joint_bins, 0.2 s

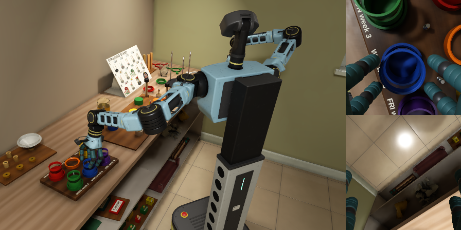R joints -23 127 28 122 119 -73 -47, 394 -263 284, 0 0 -100, 0 100 0, 112, tips 19 -66 131, 19 66 131, -19 66 131, -19 -66 131. L joints 96 131 -114 103 -116 71 -1, 134 673 92, -10 27 -96, 94 34 0, 52, tips 19 34 131, 19 -34 131, -19 -34 131, -19 34 131. Torso joints 742. Base. Camera -860 782 927, 76 -40 -51, -43 -90 6

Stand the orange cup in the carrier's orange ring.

128 128 128 128 128 128 128 255 128 128 128 128 128 128 128 128 128 128 128 128 129 126 137 150 130 146 146 141 128 128 128 128 128 128 128 128 128 128 128 128 129 128 128 128
